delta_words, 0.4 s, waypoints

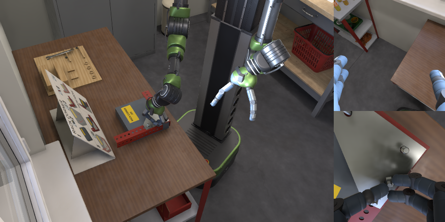R -6 1164 968, 1 100 -1, 92 -1 -38, 1, tips 0 -10 129, 12 12 131, -12 4 128. L 271 817 753, -27 77 -59, -85 11 52, 126, tips 0 75 145, 12 -74 147, -12 -74 147. Base. Camera 1229, 3 74 67, 100 -4 0

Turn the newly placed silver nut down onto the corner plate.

R left 4 away 5 tipaway 1 cw 66 close 1t500507496i500492496m500499499 L left 1 near 1 B500500500
